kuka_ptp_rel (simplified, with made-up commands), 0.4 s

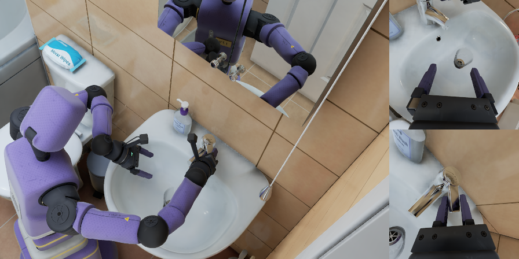R joints -58 133 55 87 -64 17 -57, 546 -136 234, 68 50 -54, 72 -32 61, 23. L joints 85 16 -77 132 -146 93 76, 350 -76 220, 67 -42 -61, -50 -87 5, 68. Torso joints 236. Camera 42 -630 1494, 34 40 -85, 86 -50 11

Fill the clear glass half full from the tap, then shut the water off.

R: GRIP(0.1)
L: PTP_REL {A1 -0.68, A2 -0.48, A3 -0.92, A4 -1.34, A5 -1.28, A6 -1.05, A7 -0.24}
L: GRIP(64.0)
